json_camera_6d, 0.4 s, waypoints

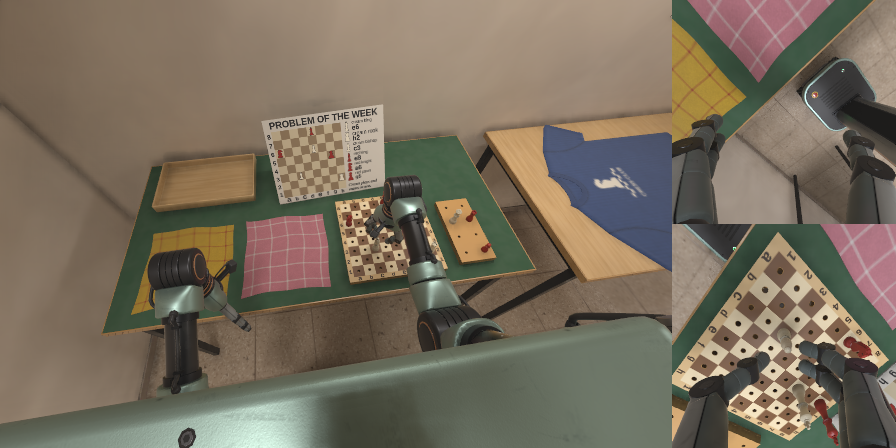R 139 36 827, -6 48 87, -80 -54 25, 31, tips 0 -24 145, 12 24 146, -12 23 146. L -273 206 665, 0 54 84, 80 51 -33, 126, tips 0 75 145, 12 -74 147, -12 -74 147. Base. Head -9 57. Camera 829, 0 -54 -84
{"right": {"position": [0.139, 0.036, 0.827], "rotation": [-0.594, 0.687, -0.418, -0.802, -0.544, 0.246], "gripper": 0.031, "thumb": [0.000, -0.024, 0.145], "index": [0.012, 0.024, 0.146], "middle": [-0.012, 0.023, 0.146]}, "left": {"position": [-0.273, 0.206, 0.665], "rotation": [0.605, -0.668, 0.432, 0.796, 0.509, -0.328], "gripper": 0.126, "thumb": [0.000, 0.075, 0.145], "index": [0.012, -0.074, 0.147], "middle": [-0.012, -0.074, 0.147]}, "base": [0.000, 0.000, 0.000], "head": [-0.149, 0.999]}

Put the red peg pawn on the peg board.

{"right": {"position": [0.298, 0.026, 0.807], "rotation": [-0.594, 0.684, -0.424, -0.803, -0.540, 0.252], "gripper": 0.035, "thumb": [0.000, -0.027, 0.145], "index": [0.012, 0.025, 0.146], "middle": [-0.012, 0.026, 0.146]}, "left": {"position": [-0.272, 0.206, 0.665], "rotation": [0.605, -0.668, 0.433, 0.796, 0.509, -0.328], "gripper": 0.126, "thumb": [0.000, 0.075, 0.145], "index": [0.012, -0.074, 0.147], "middle": [-0.012, -0.074, 0.147]}, "base": [0.000, 0.000, 0.000], "head": [-0.149, 0.999]}
